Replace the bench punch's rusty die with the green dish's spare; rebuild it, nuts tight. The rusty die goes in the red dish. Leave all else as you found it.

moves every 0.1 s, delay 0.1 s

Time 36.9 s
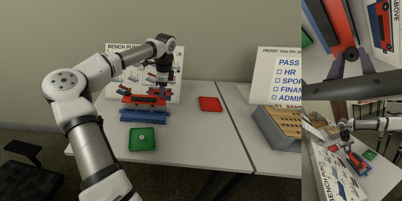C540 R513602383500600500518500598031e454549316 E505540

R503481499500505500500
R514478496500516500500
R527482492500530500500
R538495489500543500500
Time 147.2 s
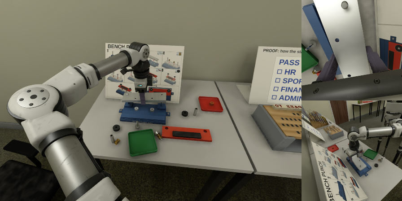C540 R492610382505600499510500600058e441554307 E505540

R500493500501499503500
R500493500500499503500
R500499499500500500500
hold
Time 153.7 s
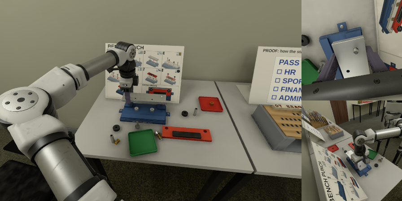C540 R474610384497600500509500600058e438553302 E505540

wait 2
R500499500
R501501500
R501503500
R501505500
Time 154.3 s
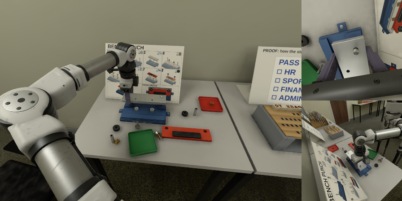C540 R474611384497600500509500600058e437553303 E505540

R500504500
R500504500
R500504500
R501505500
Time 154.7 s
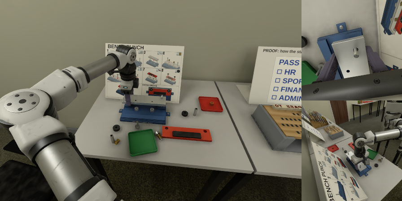C540 R474613384497600500509500600058e437554303 E505540

R501505500
R501504500
R500504500
R500503500
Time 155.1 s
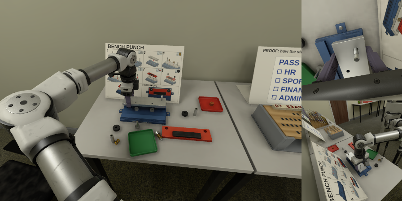C540 R474616384497600500509500600058e437555303 E505540

R500503500
R501504500
R501505500
R500504500
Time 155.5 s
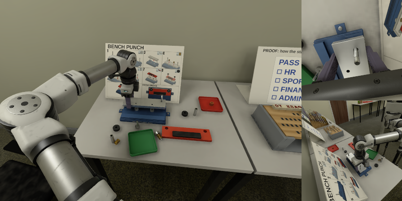C540 R474618384497600500509500600058e437556303 E505540

R500503500
R500502500
R501502500
R501501500
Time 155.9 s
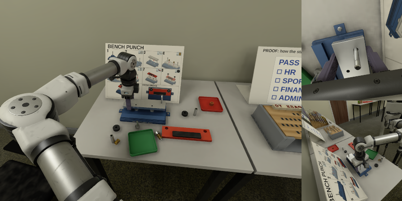C540 R474620384497600500509500600058e436557303 E505540

R500501500
R500500500
R500500500
hold
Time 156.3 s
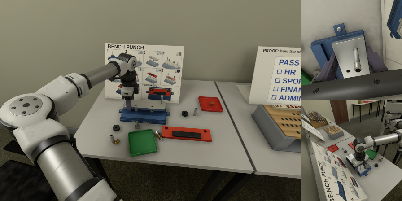C540 R474621384497600501509500600058e436558303 E505540

hold
R500501500500500499516
hold
hold
hold
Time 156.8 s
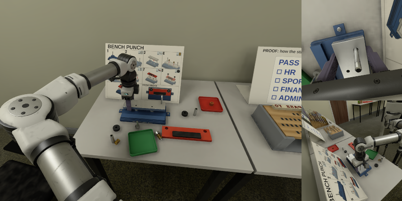C540 R474621384497600501509499600060e436558303 E505540

hold
hold
hold
hold
R501488500
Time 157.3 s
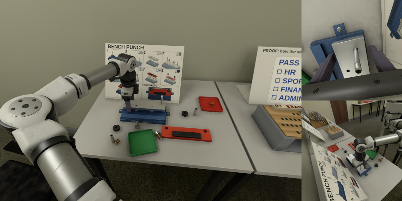C540 R474621384498600501509499600074e436558303 E505540

R501474500
R500458500500500499500
R500449499500500499462
R498454494500500499500
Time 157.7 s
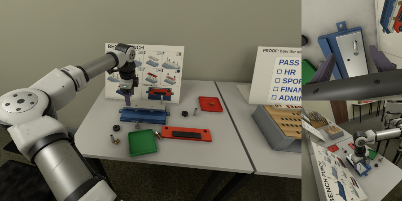C540 R474608384499600501509499600074e437554302 E505540

R497468486499500499500
R491486469e483494474
R486499453500500499500
R483509444
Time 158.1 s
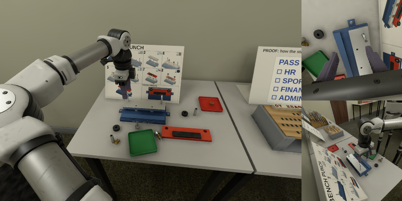C540 R472597375500600500509500600051e435547296 E505540

R483515442499500499500
R484519441
R484521443
R486519451
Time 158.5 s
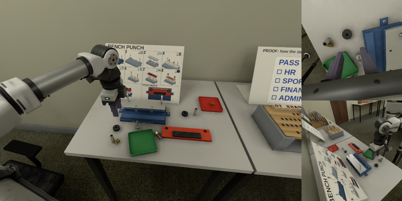C540 R466604350501600500509499600036e423548274 E505540

R489516462
R493511474e493509475
R496507485
R498504493
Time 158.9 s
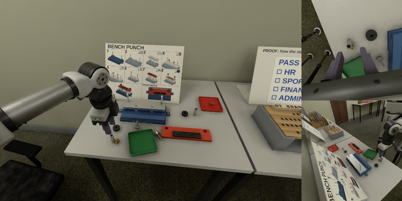C540 R462609336501600500509500600036e418551257 E505540

hold
hold
hold
R500510501500499500494
R500520501
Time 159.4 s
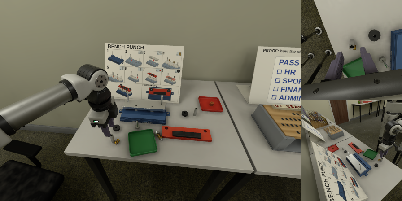C540 R461610335501600500509500600036e418552256 E505540

R500525501
R500524500
R500518500
R500511500
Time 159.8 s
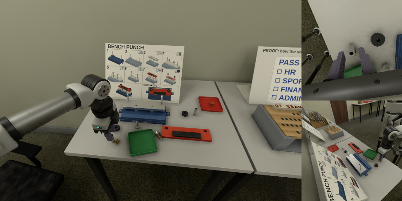C540 R461619335501600500508500600030e417555257 E505540

hold
hold
R500500500500500500479
hold
hold
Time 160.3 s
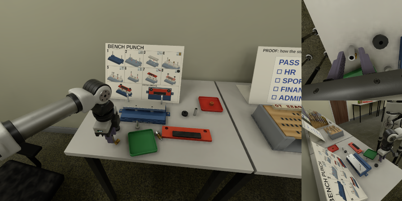C540 R461622335501600500508500600030e417556257 E505540

hold
hold
hold
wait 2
R500490500500500500490
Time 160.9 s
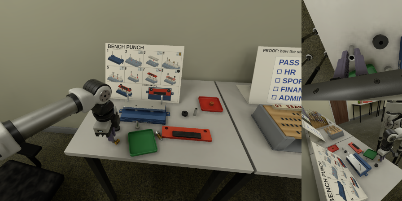C540 R461622335501600500508500600013e417556257 E505540

R500479501
R502469509
R504466519
R507467533500501501500
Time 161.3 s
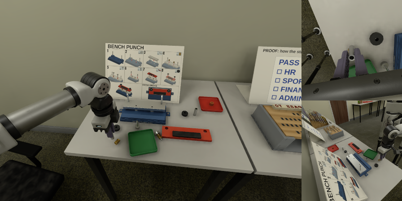C540 R462614336501600500508500600013e418553258 E505540

R510470544
R511474550
R511478552e519495548
R512481554e522498549
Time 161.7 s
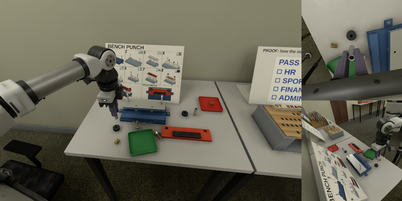C540 R465601353500600499509501600013e424547274 E505540

R512483554
R511487553
R510491549
R507498536
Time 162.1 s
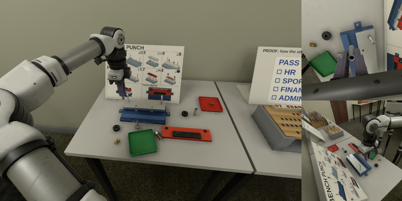C540 R470594376501600499509501600013e434546294 E505540

R504503522
R501507511
R500507504
R500505500
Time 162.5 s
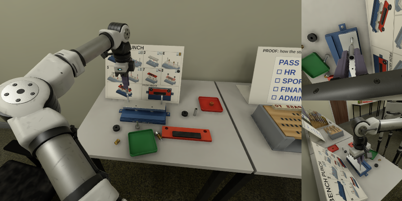C540 R472594387500600500509500600013e441548303 E505540

hold
hold
hold
R500501500
R499502500
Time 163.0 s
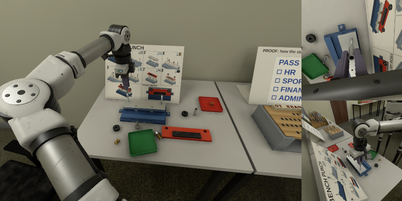C540 R472596387500600500509500600013e440548303 E505540

R499503500
R500503500
R500504500
R500504500
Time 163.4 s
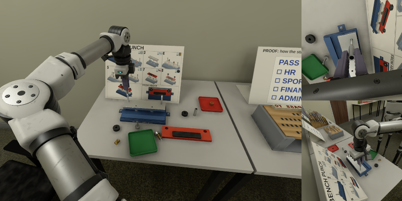C540 R472597387500600500509500600013e440549303 E505540

hold
hold
hold
R500508500
R500517500
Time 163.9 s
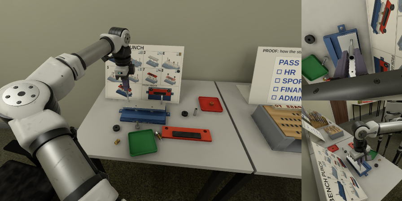C540 R471598387500600500509500600013e440549303 E505540

R500524500
R500524499
R500520499
R500515500
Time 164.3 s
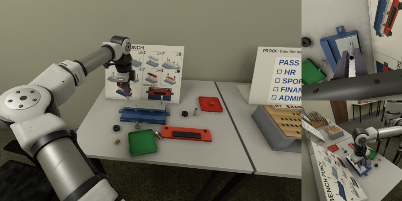C540 R472606387500600500509500600013e438553303 E505540

R500509500
R500505500500500500517
hold
hold
